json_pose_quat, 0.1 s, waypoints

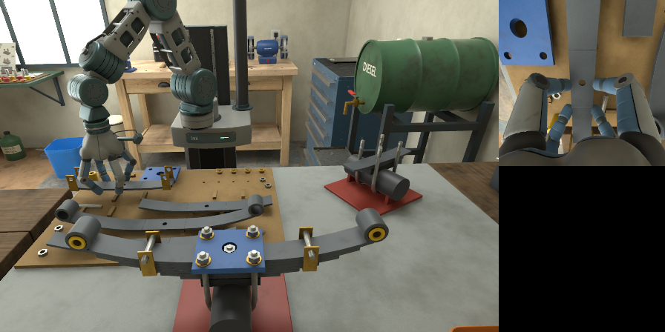R 474 -206 52, 0 -1 -100, 71 -71 0, 53, tips 0 -35 156, 37 0 157, 0 37 157, -36 0 156. Base. Camera 1218 165 487, -89 2 -46, 3 100 -2
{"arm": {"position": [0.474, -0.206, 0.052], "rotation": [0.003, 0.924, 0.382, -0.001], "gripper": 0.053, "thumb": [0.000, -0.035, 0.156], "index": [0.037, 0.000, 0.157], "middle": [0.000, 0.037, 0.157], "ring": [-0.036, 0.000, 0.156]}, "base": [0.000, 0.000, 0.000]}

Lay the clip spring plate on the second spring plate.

{"arm": {"position": [0.473, -0.205, 0.058], "rotation": [0.001, 0.924, 0.382, 0.001], "gripper": 0.039, "thumb": [0.000, -0.002, 0.139], "index": [-0.012, 0.000, 0.126], "middle": [0.000, -0.012, 0.126], "ring": [0.011, 0.000, 0.127]}}
